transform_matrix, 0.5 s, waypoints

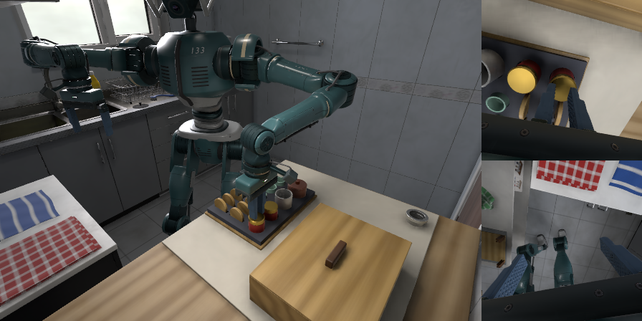R 368 -200 246, 0 0 -100, -1 -100 0, 110. L 431 328 86, 0 0 -100, 90 -44 0, 20. Base. Camera 954 445 534, -84 -25 -48, -27 96 -3
right matrix: 1.000 -0.008 0.002 0.368 -0.008 -1.000 -0.002 -0.200 0.002 0.002 -1.000 0.246; gripper: 0.110
left matrix: 0.438 0.899 -0.004 0.431 0.899 -0.438 -0.002 0.328 -0.003 -0.003 -1.000 0.086; gripper: 0.020
base: 0.000 0.000 0.000

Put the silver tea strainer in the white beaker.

right matrix: 1.000 -0.008 0.001 0.367 -0.008 -1.000 -0.003 -0.200 0.001 0.003 -1.000 0.245
left matrix: 0.122 0.993 0.000 0.398 0.993 -0.122 -0.001 0.420 -0.001 0.000 -1.000 0.114; gripper: 0.031
